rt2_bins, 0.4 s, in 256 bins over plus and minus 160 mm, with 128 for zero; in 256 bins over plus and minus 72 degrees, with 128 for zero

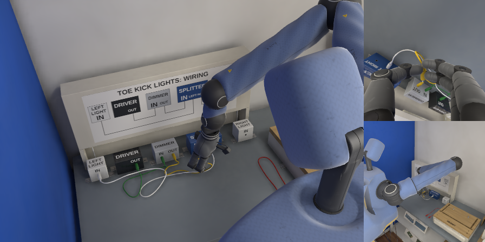R 656 -80 89, 24 5 -97, -53 84 -9, 0, tips 0 -15 159, 15 4 159, -15 11 161. Base. Camera -168 310 1030, 73 -28 -63, -40 -91 -6

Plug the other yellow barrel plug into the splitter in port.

0 158 110 112 119 146 79 255 128 130 127 128 127 127 128 127 127 128 128 128
